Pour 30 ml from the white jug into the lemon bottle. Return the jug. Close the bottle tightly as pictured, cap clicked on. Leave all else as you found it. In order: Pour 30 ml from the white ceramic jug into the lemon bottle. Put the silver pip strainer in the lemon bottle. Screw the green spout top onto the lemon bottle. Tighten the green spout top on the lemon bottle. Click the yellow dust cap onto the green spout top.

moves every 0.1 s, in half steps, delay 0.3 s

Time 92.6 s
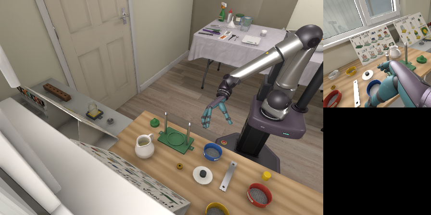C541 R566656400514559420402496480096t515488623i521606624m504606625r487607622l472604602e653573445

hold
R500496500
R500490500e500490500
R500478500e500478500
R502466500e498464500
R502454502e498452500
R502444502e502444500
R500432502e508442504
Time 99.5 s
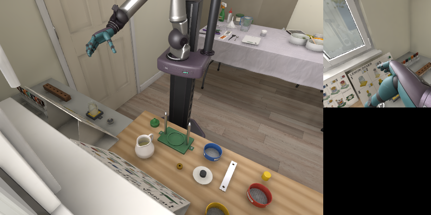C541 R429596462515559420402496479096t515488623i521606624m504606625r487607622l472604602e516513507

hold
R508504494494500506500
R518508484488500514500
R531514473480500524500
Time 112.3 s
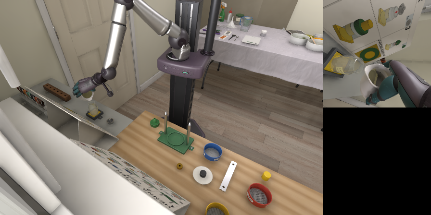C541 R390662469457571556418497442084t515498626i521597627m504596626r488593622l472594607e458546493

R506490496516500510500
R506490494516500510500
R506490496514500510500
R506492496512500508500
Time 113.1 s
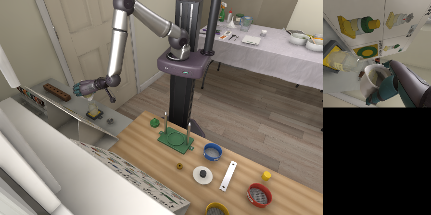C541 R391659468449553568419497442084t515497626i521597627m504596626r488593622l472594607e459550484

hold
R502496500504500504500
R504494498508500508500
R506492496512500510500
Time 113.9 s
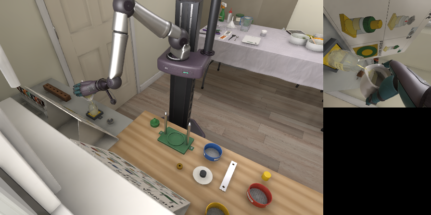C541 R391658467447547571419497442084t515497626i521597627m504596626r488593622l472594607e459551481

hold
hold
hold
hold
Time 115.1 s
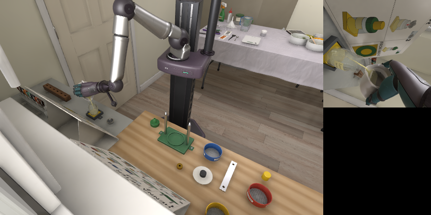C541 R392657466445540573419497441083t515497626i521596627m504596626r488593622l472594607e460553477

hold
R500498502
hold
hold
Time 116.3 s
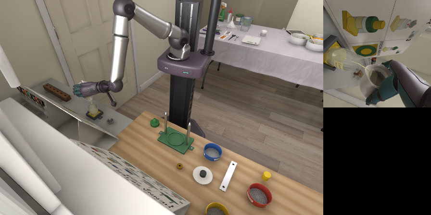C541 R391657466445540573419497441083t515498626i521596627m504596626r488593622l472594607e460553477

R496508510476500484500
R498504506484500490500
hold
hold
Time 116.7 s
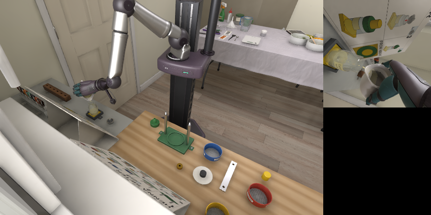C541 R391659468449551569419497442083t515498626i521596627m504596626r488593622l472594607e459551481

hold
hold
hold
hold
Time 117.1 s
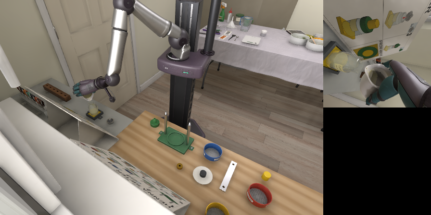C541 R390660468451556566419497442083t515498626i521596627m504596626r488593622l472594607e459549484

hold
hold
hold
hold
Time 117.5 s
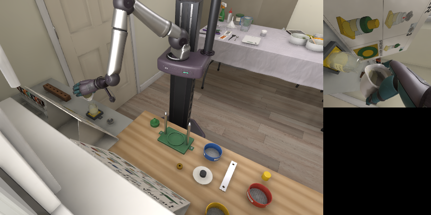C541 R390660468451556566419497442083t515498626i521596627m504596626r488593622l472594607e459549484

hold
hold
R500472504
R500444504
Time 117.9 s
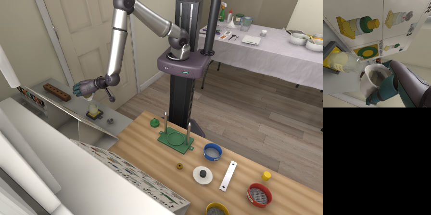C541 R390660468451556566419497442083t515498626i521596627m504596626r488593622l472594607e459549484

R506406500496502500500e543436533
R516388492490508500500
R541406471480516500500
R563440449470522499500
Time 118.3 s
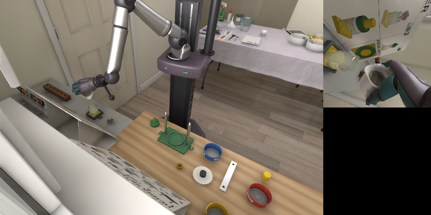C541 R390655468450556566419497442083t515498626i521596627m504596626r488593622l472594607e460547485

R581482430464528499500
R589510422460530499500
R592524420460530499500
R594530420460530499500e497520462
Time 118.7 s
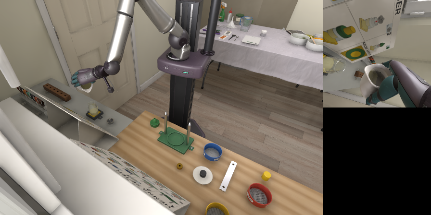C541 R396642463456564563414491450083t515498626i521596627m504596626r488593622l472594607e469537489

R593532422460530499500t499531501i500492502m500483500e495524460
R593534422460532499500
R591536422460532499500
R593536422460532497500
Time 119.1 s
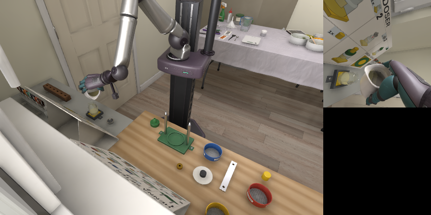C541 R411646450466577554407482467083t515498626i521596627m504596626r488593622l472594607e471537484

R593536422460530497500
R593534424460530497500
R593534422460530499500
R591536422460532499500
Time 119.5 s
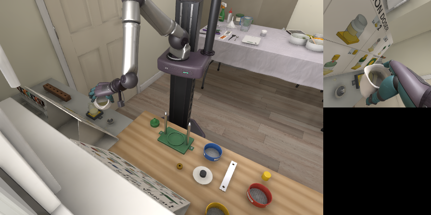C541 R426653437475588541403477489084t515497626i522597627m504596627r488593622l472594607e470542476

R593536424460532499500
R593536424458532499500
R595536424458530499500e511544446
R593536424458530499500e515546444
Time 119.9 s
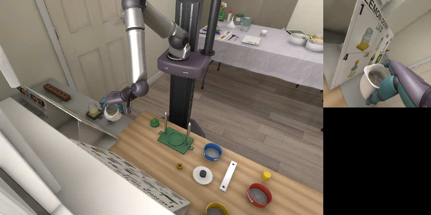C541 R439658425480594526403477507084t515497626i522597627m504596627r488593622l472594607e471547468

R593538424460530497500
R593538424460530497500
R595538424460530497500
R595538424460530499500t501531501m500483499
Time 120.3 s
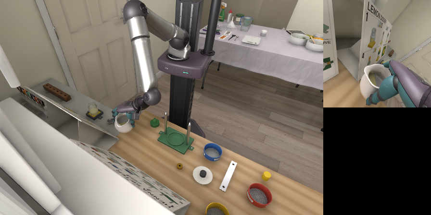C541 R456665410483598505407482531084t514497626i522597627m504596627r488593622l472594607e473553459

R591542428460530499500
R585546432462528499500
R563550451472520499500
R537552473
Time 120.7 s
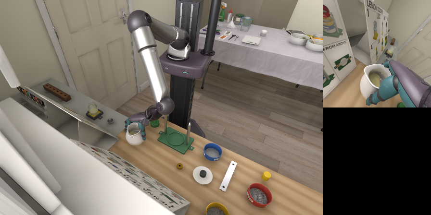C541 R470672397483598486413492549084t514497626i522597627m504596627r488593622l472594607e478560450

R514542490
R504528500
R500512502
hold
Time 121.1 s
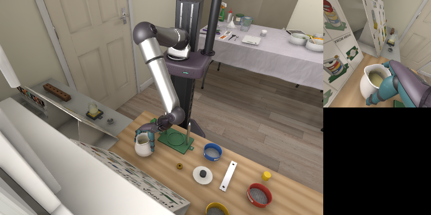C541 R480680388481595474419500559084t514497625i521597627m504596627r488593622l472594607e484569442

hold
R500500502t502531501i499491501
hold
hold
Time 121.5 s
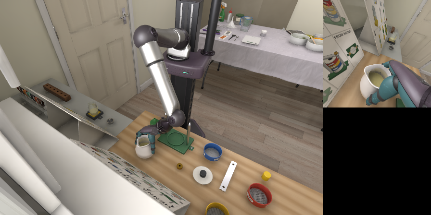C541 R480683388481595474419500559084t514497625i521597627m504596627r488593622l472594607e484572440

R498500502t501517502i500496501m500491500
Rt499501500i500499500m500499500
Rt499498500i500502500m500502500r500502500l500502499
hold
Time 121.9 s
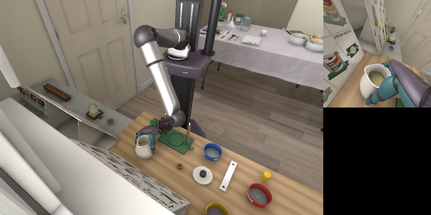C541 R480683388481595474419500559083t516498626i521596627m504596627r488593622l472594607e484572440

R500500502
hold
Ri500497501
Ri500496501
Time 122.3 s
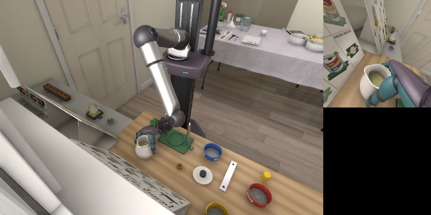C541 R480683388481595474419500559090t515494625i521600626m504598626r488595622l472594607e484572440

Rt500503501i500495501
hold
R500490504
R504476508t501504501
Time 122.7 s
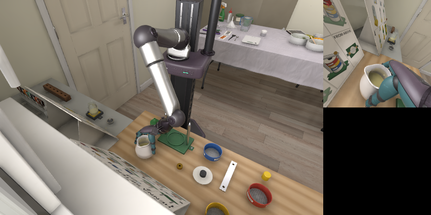C541 R480683388481595474419500559090t514493625i521599626m504598626r488595622l472594607e484572440

R508452514
R514428522t501504501
R516410526t500499500i500501500m500502500r500506500l500506497
R519402528t500496499i500504499m500503499r500508500l500507497
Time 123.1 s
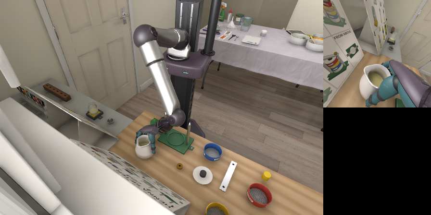C541 R481681389481595474419500559087t515495625i521597627m504598626r488595622l472594607e484571440

R517406528t500495499i500505499m500504499r500507500l500507497
R516418526t500496499i500504499
R512440520t500497499i500503499
R508464512
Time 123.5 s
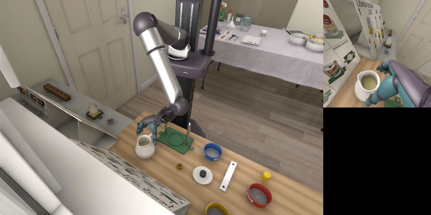C541 R483668392481595474419500559090t515495625i521599626m504601626r488601622l472599605e484561445

hold
hold
hold
hold
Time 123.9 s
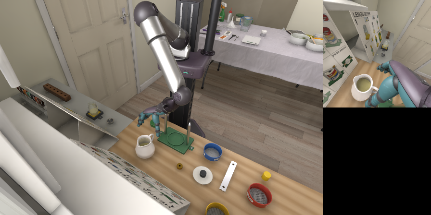C541 R485659395481595474419500559095t515491624i521600626m504603626r487603622l472601604e485553450

hold
R498498502
hold
hold
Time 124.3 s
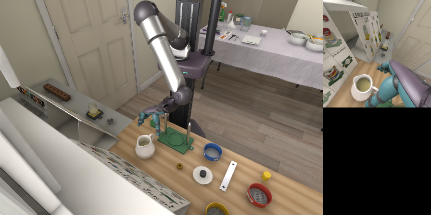C541 R485658395481595474419500559095t515491624i521599626m504603626r487603622l472601604e485552451

R480504518498498502500t500513501i500494499m500490500r500490500l500491504e486500510
R459510533496494506500t500514501i500493499m500489500r500489500l500490505
R431518555494488510500t500512500i500492499m500489500r500489500l500489504
R413522568492484512500t500509499i500491499m500488499r500489500l500488501
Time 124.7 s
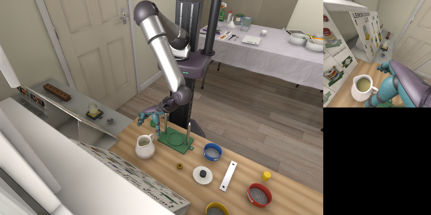C541 R485658395481595474419500559095t515491624i521599626m504603626r487603622l472601604e485552451

R399524578492480512500t500510500i500489500m500488500r500489500l500487500
R394526584496480510500t500512500i500488500m500488500r500489500l500489500
R392526584502480506500t500511500i500488500m500489500r500488500l500496500
R392526584508480502500t500502500i500498500m500499500r500494500l500501500e453488561
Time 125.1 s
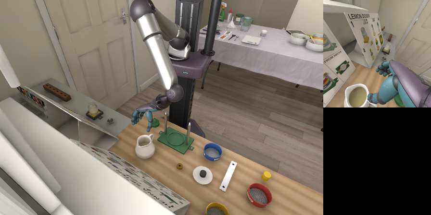C541 R474661403478593469416498554063t515508624i521587625m504586625r488587622l473583610e481550455

R390526582514480496500t501513498i500493499m500496499r500495500l500499500
R390526580520480492500t500501500i500498500m500499500
R391524578526480486500t501513498i500491499m500494499
R395524574532480485500t499497500i500499500m500498500
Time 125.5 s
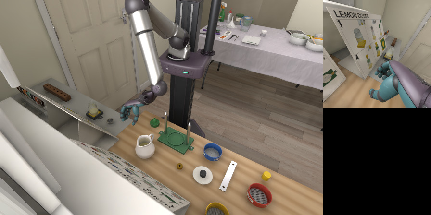C541 R457666415479592468410494544043t515518625i521577625m504576625r488575622l473577609e475547464

R399522570536482481500t500507499i500496500m500498500
R405522566538482481500t499494501i500503501m500500501
R417518554532484483500
R433514545526488486500i500502500
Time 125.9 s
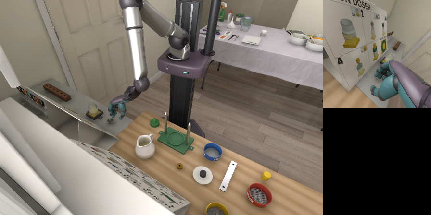C541 R440670428488597480406495533030t515526624i521570625m504572625r488573622l473575609e468546474

R457508529518492490500
R478504518
hold
hold
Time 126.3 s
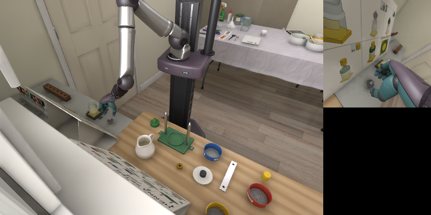C541 R429673436498600495403499525035t515522624i521572626m504572626r488573622l473575609e464546480

hold
hold
hold
hold
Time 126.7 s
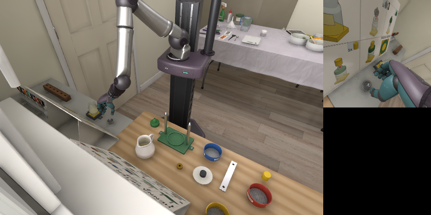C541 R426674438500600500403500523035t515521624i521572625m504572626r488573622l473575609e463547481

R502498500
hold
hold
R504514498t500505500i500495500m500494500r500494500l500496500e490514496
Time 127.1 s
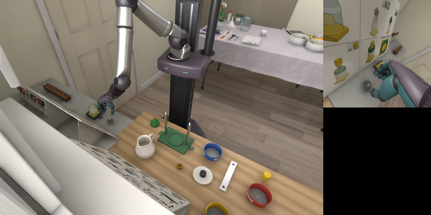C541 R426674438500600500403500523035t515521624i521572625m504572626r488573622l473575609e463547481

R506528498e484524488
R506546498500498502500t500505500i500495500l500495500e480536482
R506552500t501506499m500498499
R504548500t501500500i501500500
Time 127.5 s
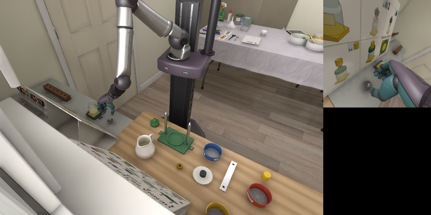C541 R426674438500600500403500523034t515522624i521571625m504571626r488572622l473574609e462547481

R504538500t500500501i501500500m500501500
R502524502t500499500i499500500m500501500
Ri499500500
hold
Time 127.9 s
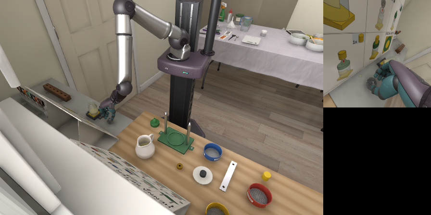C541 R427682438500600500403500522023t515528624i521566625m504566625r488567622l472569609e459553478

hold
hold
Rt500503500i500495500m500496500r500494500l500495500
hold
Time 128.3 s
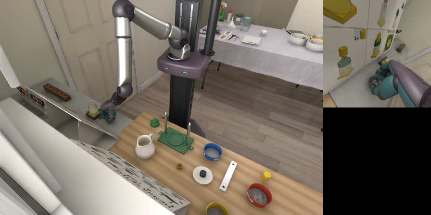C541 R427685438499600500403499522024t515528624i521566625m504567625r488567622l472569609e458556476

Rt500503500i500495500m500496500r500494500l500495500
Rt499503500i500495500m500496500r500494500l500494500
Ri500495500m500496500r500494500l500494500
Rt500503500i500495500m500496500r500494500l500494500
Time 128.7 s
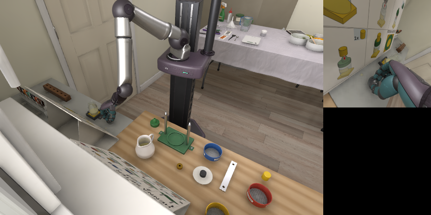C541 R427685438499600500403499522017t516530624i521562625m504563625r488562622l472565609e458556476

Rt500503500i500495500m500496500r500494500l500494500
Rt500504500i500495500m500496500r500495500l500494500
Ri500494500m500496501
Rt500499500m500495500
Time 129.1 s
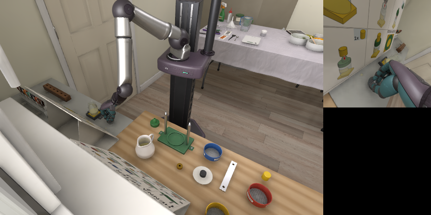C541 R427685438499600500403499522010t515533624i521557626m504559625r488556622l472559609e458556476

Rt500503499i500497498m500500499r500498499l501498500
Rt501508498i500497498m500500499
R502488500i500499499
R502466500t501509498m501496499r500498500l500498500
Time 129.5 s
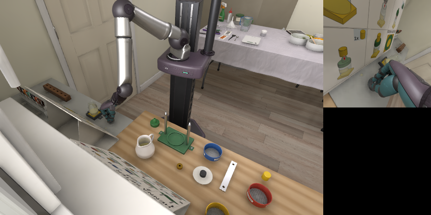C541 R427685438499600500403499522005t515534624i521553626m504555626r488551622l472553610e458556476

R500432500t500507498i500499499m501495498r500497500l500497500
R500402502t500506499m500494498
R492382508
R480376516500498498500t500508498m500494498
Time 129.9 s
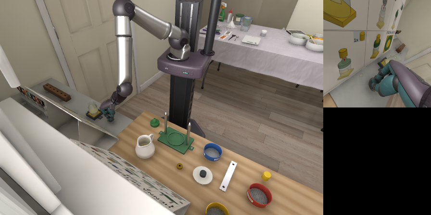C541 R427682438499600500403499522000t515537624i521548625m504557626r488549621l472551610e459554477

R455390529500494498500
R429418545500488498500
R407450558500486500500e497478570
R393478566500484500500
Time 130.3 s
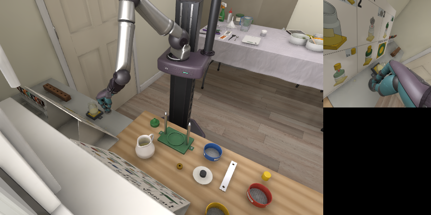C541 R425664439500600500402500522000t515536625i521546624m503555626r488547621l473549610e465542484

R395494566500484500500
R407500558500486500500
R433502543500490500500
R464500525
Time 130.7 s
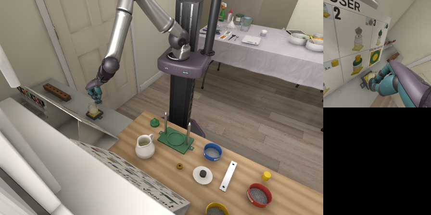C541 R413656446500600500401500516000t515536625i521546624m503555626r488547621l473549610e467537495

hold
hold
hold
hold
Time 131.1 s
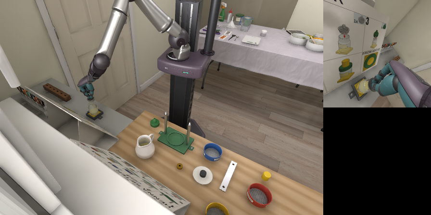C541 R400657454501600500400501509000t515536625i521546624m503555626r488547621l473549610e463539501

hold
hold
hold
hold
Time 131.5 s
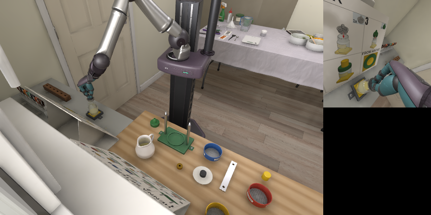C541 R400657454501600500400501509000t515536625i521546624m503555626r488547621l473549610e463539501

hold
R502504498510500508500
R504510494518500516500
R506514488526500522500
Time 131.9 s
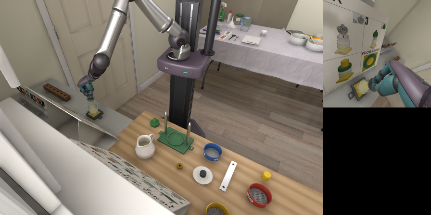C541 R400657454501600500400501509000t515536625i521546624m503555626r488547621l473549610e463539501

R506514486530500525500
R506514488532500525500
R504514490530500525500
R504516492522500518500
